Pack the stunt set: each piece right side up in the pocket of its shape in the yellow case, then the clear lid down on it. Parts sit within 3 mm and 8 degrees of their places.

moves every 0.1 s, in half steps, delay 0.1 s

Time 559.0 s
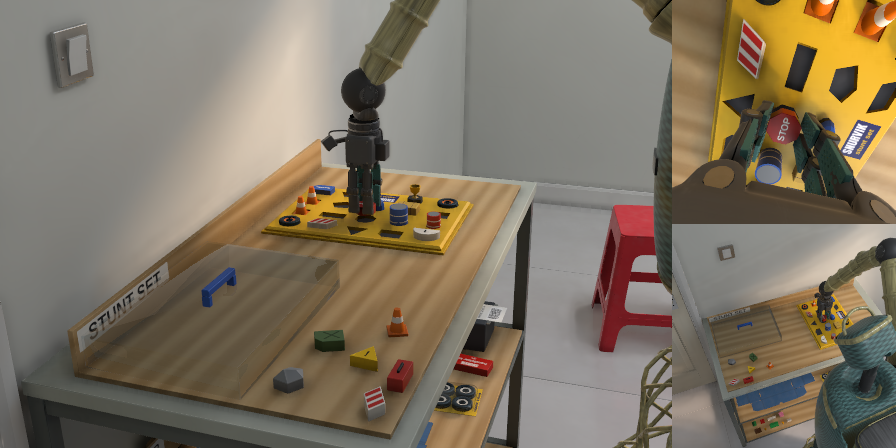C522 R509661671500600500534500594039e580507681

R499506498
R500510500
R500510500
R500510500
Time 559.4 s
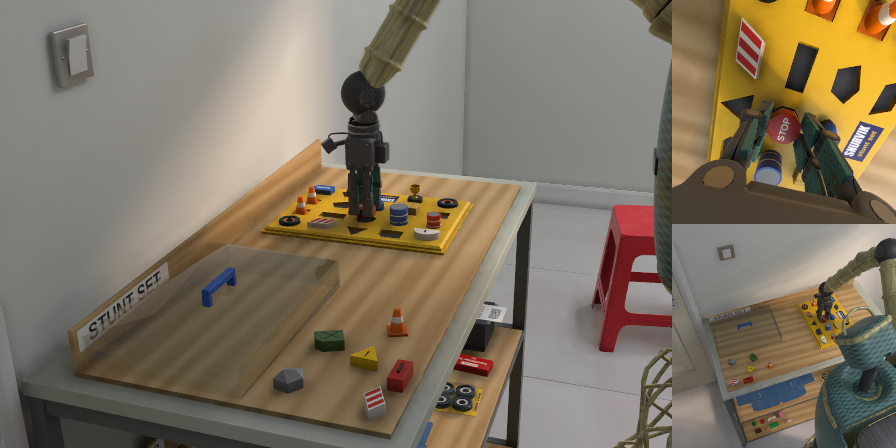C522 R509663671500600500534500594039e580508681

R500508500
R499508498
R501510497
R502510499
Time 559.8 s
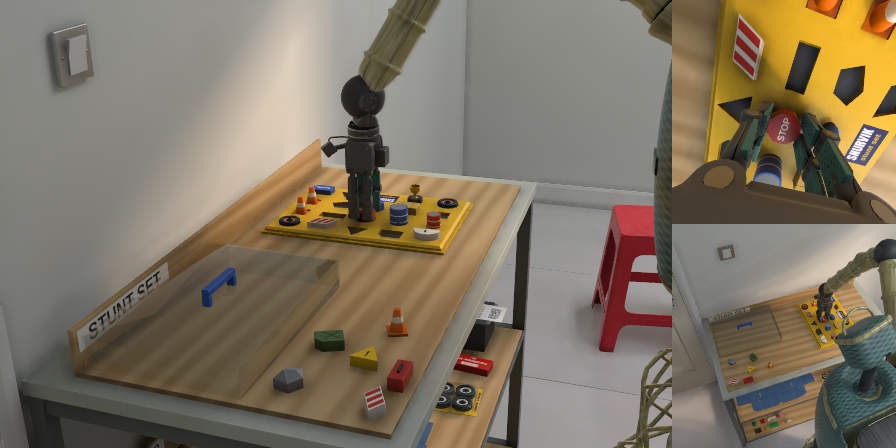C522 R509665671500600500534500594039e578509681

R500510500
R500508500
hold
hold
